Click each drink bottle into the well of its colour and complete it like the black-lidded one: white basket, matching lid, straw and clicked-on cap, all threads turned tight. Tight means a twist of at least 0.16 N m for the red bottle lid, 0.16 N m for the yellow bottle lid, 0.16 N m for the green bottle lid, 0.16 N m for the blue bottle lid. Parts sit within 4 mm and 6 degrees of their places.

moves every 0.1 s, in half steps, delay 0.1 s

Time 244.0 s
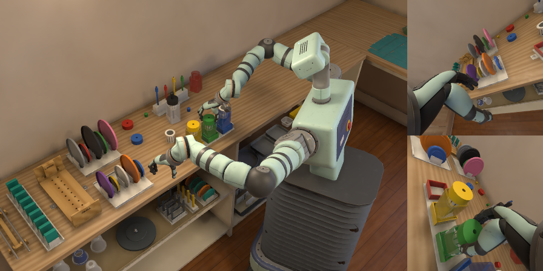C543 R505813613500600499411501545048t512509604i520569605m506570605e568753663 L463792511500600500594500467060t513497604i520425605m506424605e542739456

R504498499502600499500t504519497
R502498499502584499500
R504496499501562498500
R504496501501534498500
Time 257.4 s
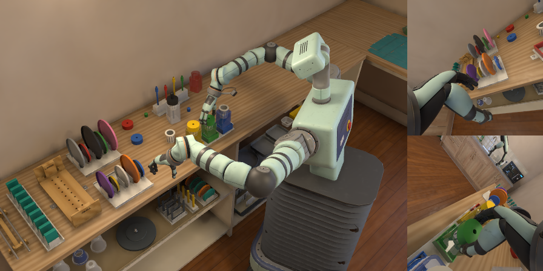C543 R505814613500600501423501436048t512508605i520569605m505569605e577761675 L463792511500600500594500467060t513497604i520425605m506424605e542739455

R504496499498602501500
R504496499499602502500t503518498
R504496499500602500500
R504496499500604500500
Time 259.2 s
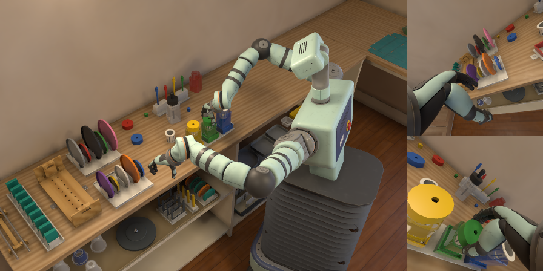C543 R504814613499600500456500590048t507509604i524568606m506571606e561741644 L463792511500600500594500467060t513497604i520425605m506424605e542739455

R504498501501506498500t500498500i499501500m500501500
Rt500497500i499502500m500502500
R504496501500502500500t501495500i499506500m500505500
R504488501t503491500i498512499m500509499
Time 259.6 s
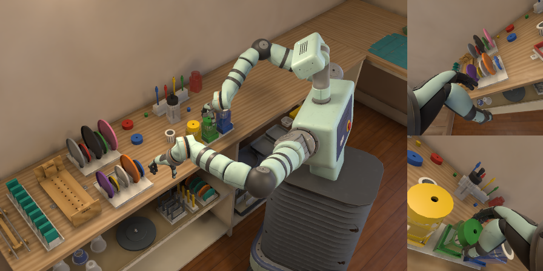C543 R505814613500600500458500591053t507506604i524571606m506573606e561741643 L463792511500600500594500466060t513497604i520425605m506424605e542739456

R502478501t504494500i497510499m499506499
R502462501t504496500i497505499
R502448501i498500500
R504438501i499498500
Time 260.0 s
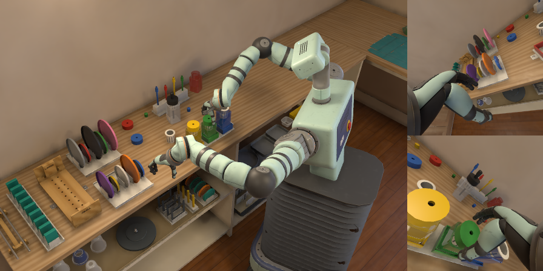C543 R505809613500600500458500591069t511499604i521581605m505580605e563737643 L463792511500600500594500466060t513497604i520425605m506424605e542739455

R504436501t501500500
R502446499
R502456501
R502470501
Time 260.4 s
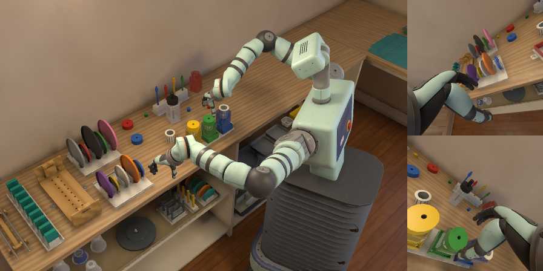C543 R505797613500600500458500591068t512499604i520579605m505580605e565730643 L463792511500600500594500467060t513497604i520425605m506424605e542739456

R502482501
R502490501
hold
hold
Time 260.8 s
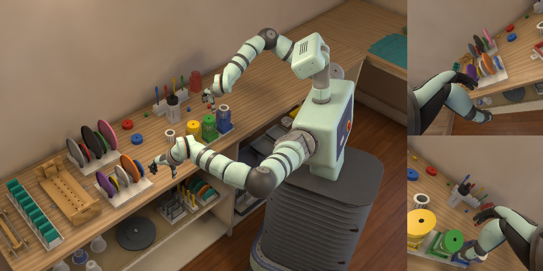C543 R505793613500600500458500591068t512499604i520579605m505580605e566729643 L463792511500600500594500467060t513497604i520425605m506424605e541739456

hold
B502503502
B508510507
B516521513
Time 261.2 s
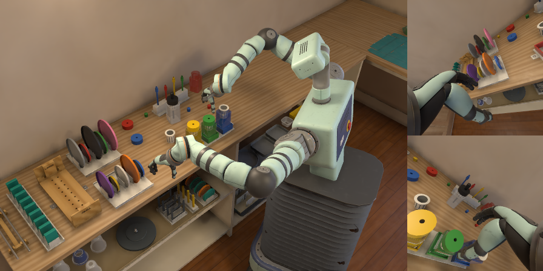C543 R503793611500600499457500590068t512499604i520579605m505580605e563729641 L462791509499600500595500467060t513497604i520425605m506424605e540739454

B524532520
B530540525
B534545529
B536547530
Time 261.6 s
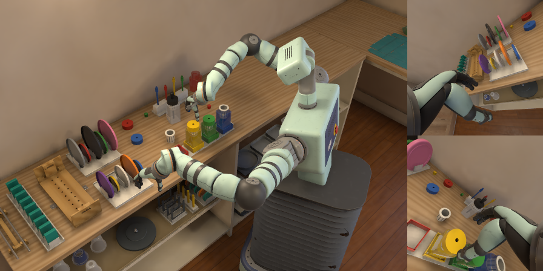C543 R480794593500600500451501587068t512499604i520579605m505580605e538729627 L446792488500600500597500474060t513497604i520425605m506424605e529740439

B535547529
B532543527
B527536523
B520527518
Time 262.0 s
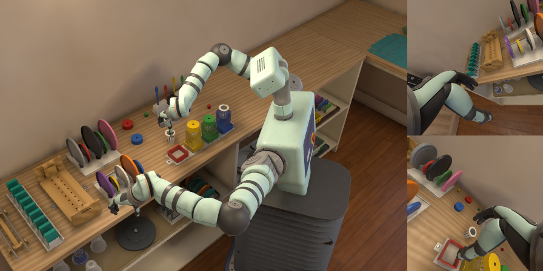C543 R456794569501600500444500583068t512499604i520579605m505580605e513729609 L432792463500600500598500482060t513497604i520425605m506424605e519739421

B512516511
hold
hold
hold
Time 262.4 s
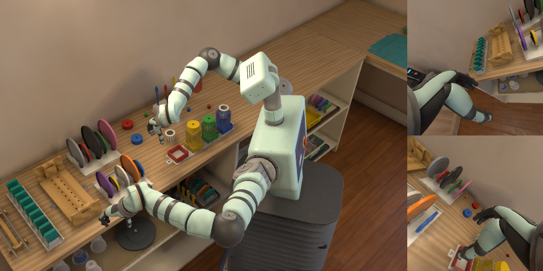C543 R452793565500600500442500582068t512499604i520579605m505580605e507728606 L430791457500600500599500484060t513497604i520425605m506424605e518739417

hold
hold
hold
hold
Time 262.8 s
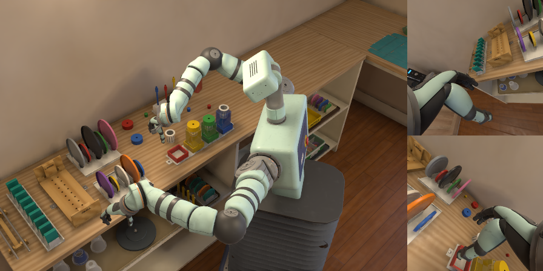C543 R452794564500600500442500582068t512499604i520579605m505580605e507729605 L429792457500600500599500484060t513497604i520425605m506424605e517739417

hold
hold
hold
R504488505t500497500i500503500m500503500
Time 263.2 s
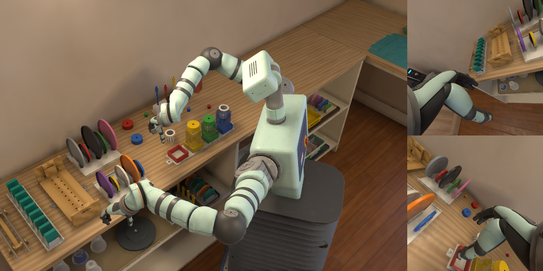C543 R452793565500600500442500582068t512499604i520579605m505580605e507729605 L430792458500600500599500484060t513497604i520425605m506424605e517739417

R505480515500504500500t500496500i500504500m500504500
R512476538500508500500
R519476561500514500500
R525484584500518500500
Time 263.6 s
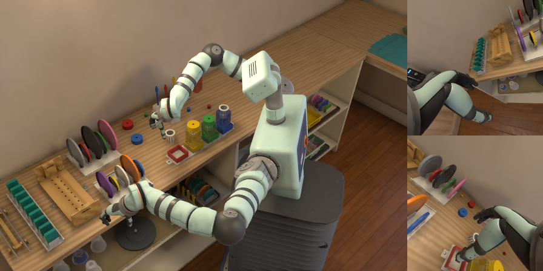C543 R454789572500600500447500585076t512495604i520583605m505584605e510725611 L430792457500600500599500484060t513497604i520425605m506424605e517739417

R528492598500520500500
R527498603500522500500
R526502601500524500500e528502565
R528504600502524499500
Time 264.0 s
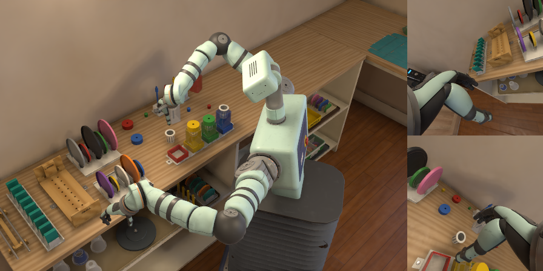C543 R460789594499600499462501592076t512495604i520583605m505584605e517722625 L430792458500600500599500484060t513497604i520425605m506424605e517739417

R529504602501522498500
R529504602501522498500
R529504602500522500500
R527504603500522500500
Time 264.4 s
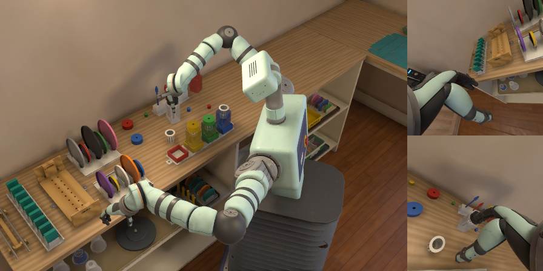C543 R465791616500600499478501597076t512495604i520583605m505584605e526723639 L430792457500600500599500484060t513497604i520425605m506424605e517739417

R527504603502522499500
R529504602502524499500e537518547
R528504600502522499500
R527504603502522499500
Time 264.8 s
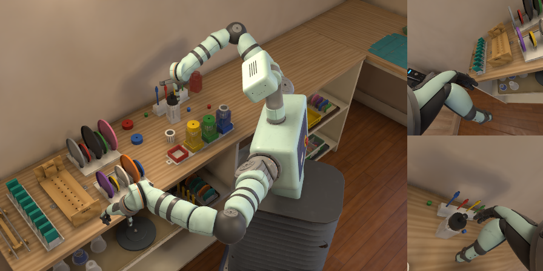C543 R471792639500600500495500600076t512495604i520583605m505584605e535726650 L430792457500600500599500484060t513497604i520425605m506424605e517739417

R528504600500522500500
R528504600501522502500
R528504600502522501500
R528504600502522499500
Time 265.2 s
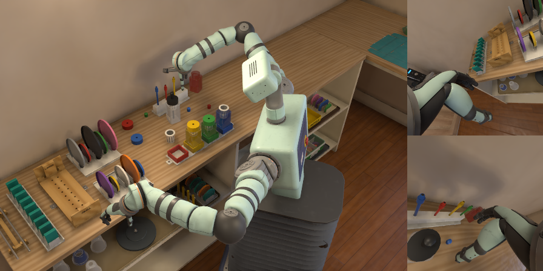C543 R477794661500600500512500599076t512495604i520583605m505584605e544730657 L430792458500600500599500484060t513497604i520425605m506424605e517739417

R526506601500522500500
R526508601500522500500
R528510600502522499500
R528514598502522501500
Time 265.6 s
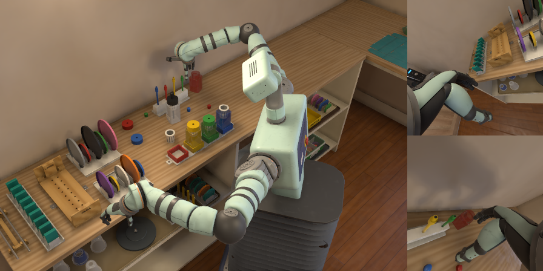C543 R483796683501600499528501596076t512495604i520583605m505584605e549734661 L430792458500600500599500484060t513497604i520425605m506424605e517739417

R526520594502520501500
R524526585502518499500
R519532571500516500500
R513538550501512502500
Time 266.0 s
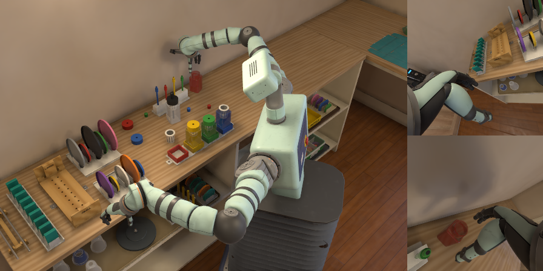C543 R488802702501600499542501591076t512495604i520583605m505584605e549740663 L430792458500600500599500484060t513497604i520425605m506424605e517739417

R509538531502506501500
R505526515
R503516503
R502506499500502500500
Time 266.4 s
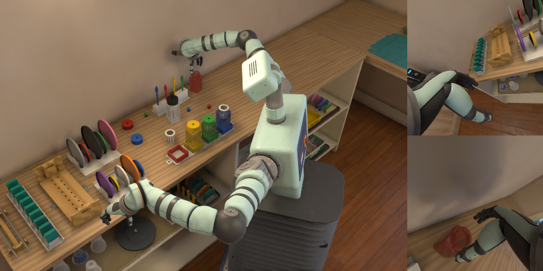C543 R489809707500600500545500590076t512495604i520583605m505584605e547743664 L430792458500600500599500484060t513497604i520425605m506424605e517739417

hold
hold
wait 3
R501496498
hold
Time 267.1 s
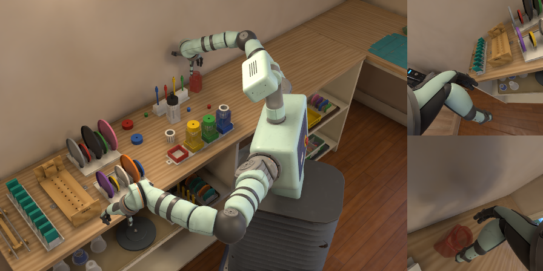C543 R489809707500600500545500589076t512495604i520583605m505584605e547744664 L430792458500600500599500484060t513497604i520425605m506424605e517739417

hold
hold
R502506499501500502500
R502518499
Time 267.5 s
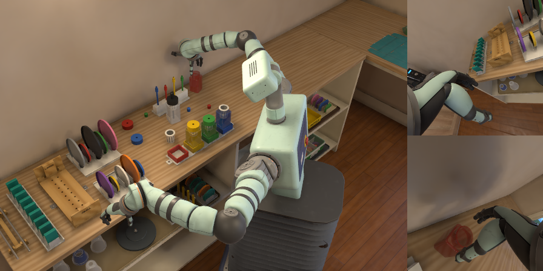C543 R488810706500600500545500589076t512495604i520583605m505584605e547744664 L430792458500600500599500484060t513497604i520425605m506424605e517739417

R502534499
R502548499
R502548499
R502542499t500503500i500496500m500496500
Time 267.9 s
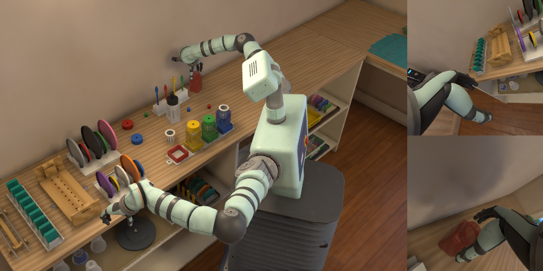C543 R488820706500600500545500589076t512495604i520583605m505584605e545748664 L430792458500600500599500484060t513497604i520425605m506424605e517739417

R504530499t500505500i500494500m500494500
R504516499t500505500i500494500
Rt500505500i500494500m500494500
R501498498t500505500i500494500m500494500
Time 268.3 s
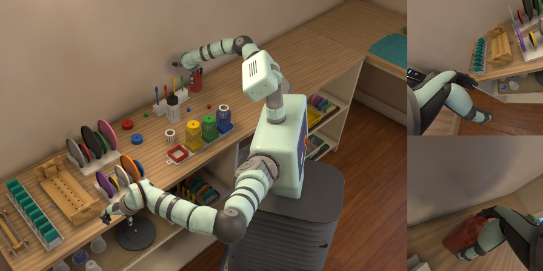C543 R489825706500600500545500589064t512501604i520576605m505578605e544750664 L430792458500600500599500484060t513497604i520425605m506424605e517739417

Rt500505500i500494500
Rt500505500i500494500m500495500
Rt500505500i500494500m500495500
Rt501500500i500499500m500495500
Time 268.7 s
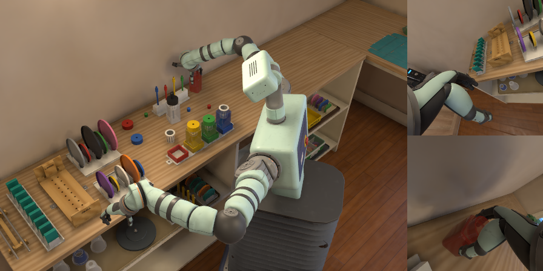C543 R488825706500600500545500589053t512505604i520571605m505572605e544750664 L430792458500600500599500484060t513497604i520425605m506424605e517739417

Rt500501500i500499500m500500501
Rt501511500i499495500m500497500
Rt501522498i499490499m500493498
Rt501527496i499487499m500488497
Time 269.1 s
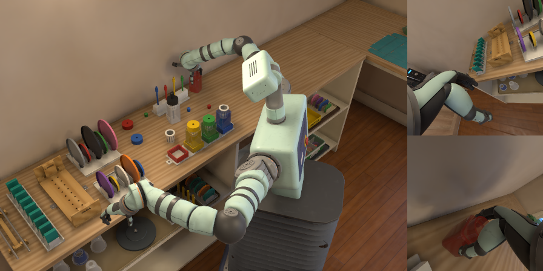C543 R488825706500600500545500589051t513506605i520570605m505571605e544750664 L430792458500600500599500484060t513497604i520425605m506424605e517739417

R502496499
R502486499t501526496i499485499m500487498
R502472499i499485498
R502454499t502526496
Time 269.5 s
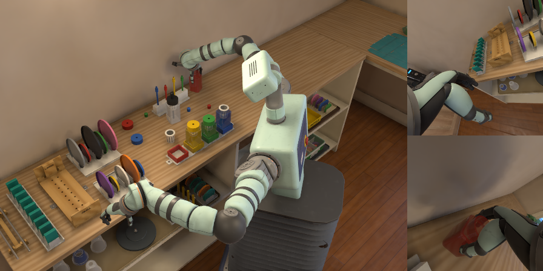C543 R488822706499600500545500589050t512507605i520569605m506570605e544749664 L430792458500600500599500484060t513497604i520425605m506424605e517739417

R504438499
R504430499
R502428499
R502428499e506470492
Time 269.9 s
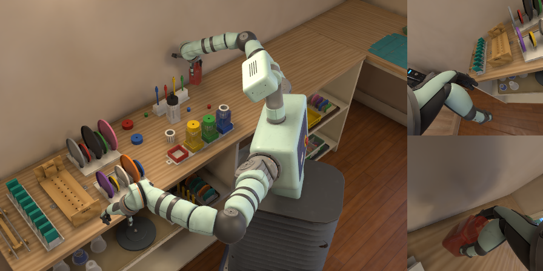C543 R488808706499600500545500589050t512507605i521569605m506570605e548743664 L430792458500600500599500484060t513497604i520425605m506424605e517739417

R501428498500498500500
R501426481500494500500
R499428463500490500500
R494438437500484500500
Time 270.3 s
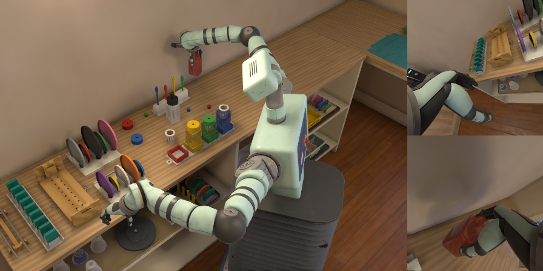C543 R488793702499600500541501591050t512507605i521569605m506570605e551736663 L430792458500600500599500484060t513497604i520425605m506424605e517739417

R489452416502476499500
R487466402500474500500
R488476397499472498500
R488484397499472498500
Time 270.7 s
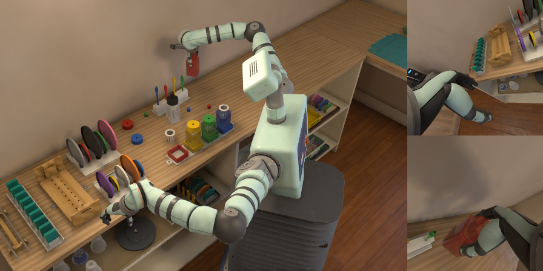C543 R485785682499600501523499597050t512507605i521569605m506570605e555731662 L430792458500600500599500484060t513497604i520425605m506424605e517739417

R487490395498472499500
R487492395498472501500
R487494395498470501500
R487496395498470499500
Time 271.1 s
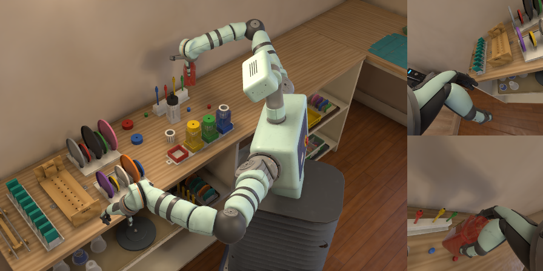C543 R482783660499600501501499600050t512507605i521569605m506570605e552727659 L430792458500600500599500484060t513497604i520425605m506424605e517739417

R487498395498472499500
R487498395498472501500
R487498395498472501500
R487496395498470499500t503527495
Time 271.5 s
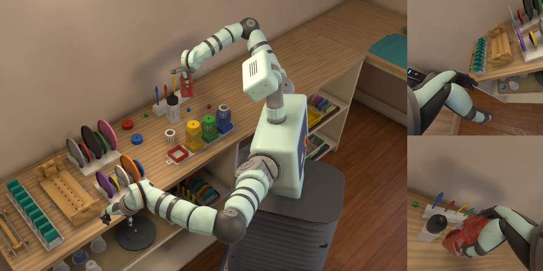C543 R478783637499600501480499598050t512507605i521569605m506570605e545723654 L430792458500600500599500484060t513497604i520425605m506424605e517739417

R487496395498470499500
R487496395498472501500
R488496397498472501500
R488496397498470501500
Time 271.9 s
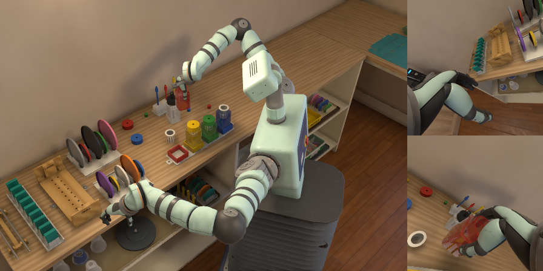C543 R475782614500600500459500591050t513507604i521569605m506570605e535719644 L430792457500600500599500484060t513497604i520425605m506424605e517739417

R488498397498470501500
R489502401500472500500
R488508405498474501500
R490518419498476501500
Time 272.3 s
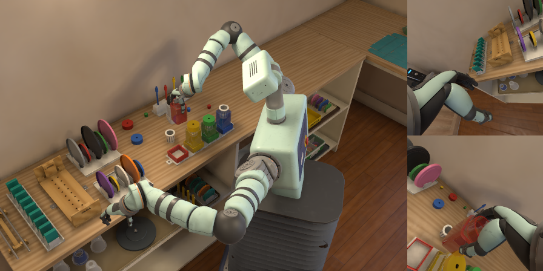C543 R472783591499600500440499580050t513507604i521569605m506570605e525718632 L430792457500600500599500484060t513497604i520425605m506424605e517739417

R494530437498482501500
R497548463498490501500
R500562487498496501500
R502572499e468548499
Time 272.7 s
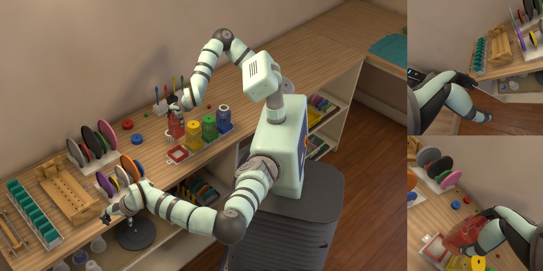C543 R470794582500600500433500575050t513507604i521569605m506570605e518723627 L430792457500600500599500484060t513497604i520425605m506424605e517739417

R502576501e468552499
R502566501e474546495
R502550501
R502532501
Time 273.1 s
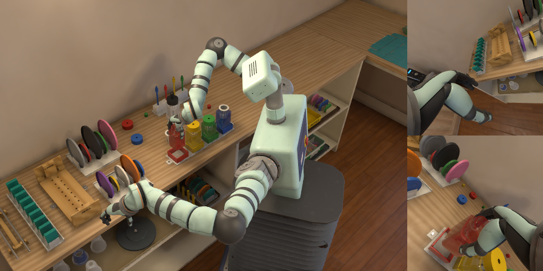C543 R470809582500600500433500575050t513507604i521569605m506570605e512732626 L430792457500600500599500484060t513497604i520425605m506424605e517740417

R502518501
hold
hold
hold
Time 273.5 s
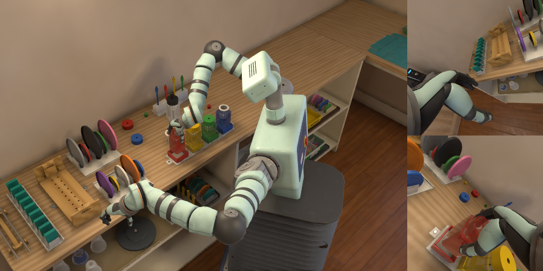C543 R470812582499600500433500575050t513507604i521569605m506570605e511734626 L430792457500600500599500484060t513497604i520425605m506424605e517739417

hold
hold
R503498503
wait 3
R502504501
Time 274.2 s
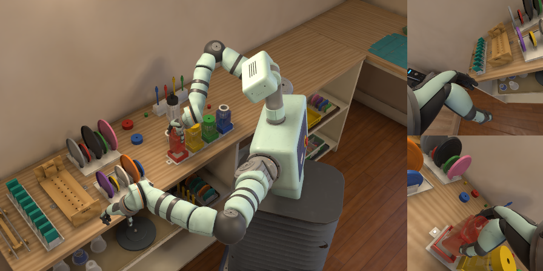C543 R470812582499600500433500575050t513507604i521569605m506570605e511734626 L430792457500600500599500484060t513497604i520425605m506424605e517739417

R504512501501502502500
R504520501
R504522501
R502520501
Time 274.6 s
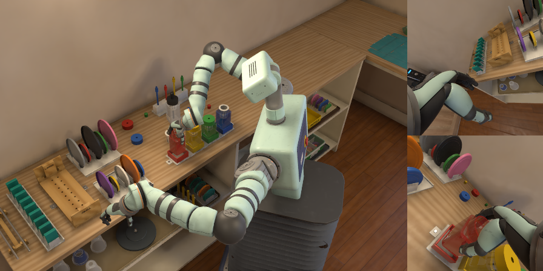C543 R470816582499600500434499575050t513507604i521569605m506570605e510736625 L430792457500600500599500484060t513497604i520425605m506424605e517739417

R502516501
R502510501
hold
hold
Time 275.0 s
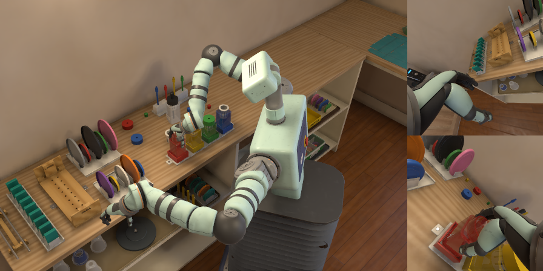C543 R470819582499600500434499575050t513507604i521569605m506570605e509738625 L430792457500600500599500484060t513497604i520425605m506424605e517739417

hold
R502504501t503539490i498480497m499482495
R502512501t505546485i497475495m499478493
R502514501t505548483i497473494m499475492
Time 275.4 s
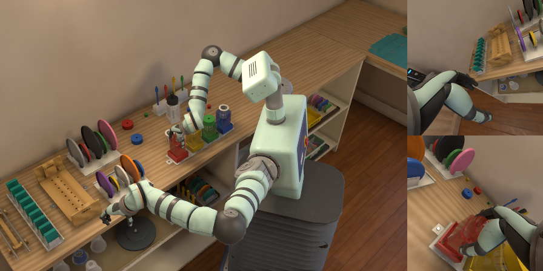C543 R470821582499600500434499575049t513507604i520569605m505570605e508739625 L430792457500600500599500484060t513497604i520425605m506424605e517739417

R502512501t505549482
R502512501
R502510501
R504514501
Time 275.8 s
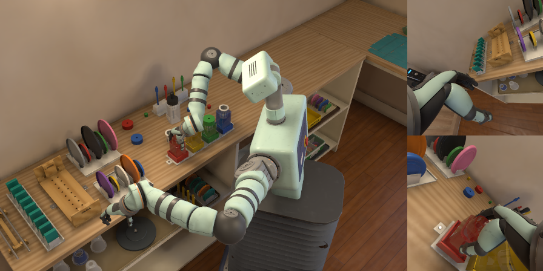C543 R470823582498600500434499575049t513507605i520569605m505569605e508741624 L430792457500600500599500484060t513497604i520425605m506424605e517739417

R503518503
R503520503
R503522503
hold
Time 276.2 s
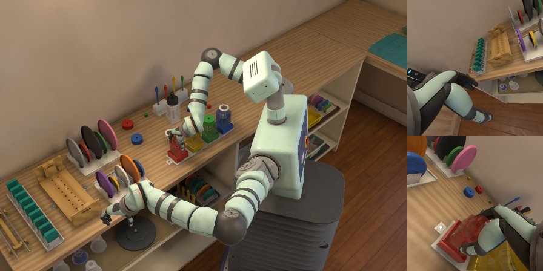C543 R470823582498600500434499575049t513507604i520569605m505569605e507742625 L430792457500600500599500484060t513497604i520425605m506424605e517740417

R503522503
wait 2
R503512503
R503504503
R502498501
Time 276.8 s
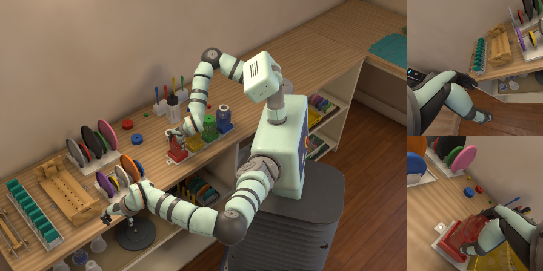C543 R470823582498600500434499575049t513507604i520569605m505569605e508741625 L430792457500600500599500484060t513497604i520425605m506424605e517740417

R504494501
R505492503
R504490501
hold
